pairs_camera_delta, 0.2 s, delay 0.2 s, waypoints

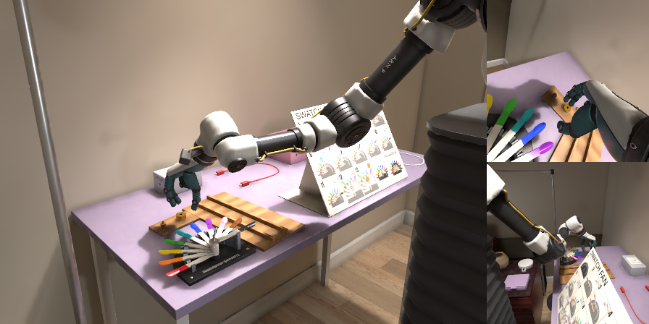R -145 101 982, 3 92 39, -87 -17 47, 41, tips 15 19 124, 24 76 126, 6 74 125, -10 41 66, -21 39 60. Base. Camera 508, -1 -94 -34

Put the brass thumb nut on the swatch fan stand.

position x=-23 y=+12 z=+55 rotation rx=-2.7 ry=+1.9 rz=+2.0 grip=-6 thumb thumb_x=+0 thumb_y=+1 thumb_z=+0 index index_x=+0 index_y=-3 index_z=+0 middle middle_x=+0 middle_y=-2 middle_z=+0 ring ring_x=+0 ring_y=+0 ring_z=-1 little little_x=+0 little_y=-1 little_z=+0 | base forward=+0 left=+0 turn_left=-0.1
